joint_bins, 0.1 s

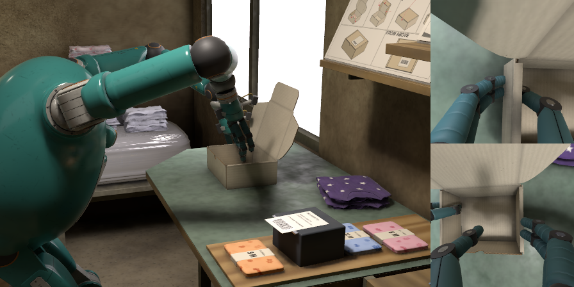R joints 132 61 -99 111 -91 64 -10, 541 -90 123, 33 8 -94, -1 -100 -9, 63, tips 0 -41 146, 12 39 147, -12 39 147. L joints 116 52 -94 94 -99 60 -20, 605 78 27, 32 -11 -94, -6 -99 10, 3, tips 0 19 143, 12 -1 145, -12 -1 145. Torso joints 391. Base. Camera -38 -1553 571, 31 91 -27, 95 -32 0

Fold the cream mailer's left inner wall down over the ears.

125 133 131 131 132 114 124 101 128 132 128 128 124 128 128 124 128 128 128 128 128 128 128 128 0 128 128 128 128 128 128 128 128 128 128 128 128 128
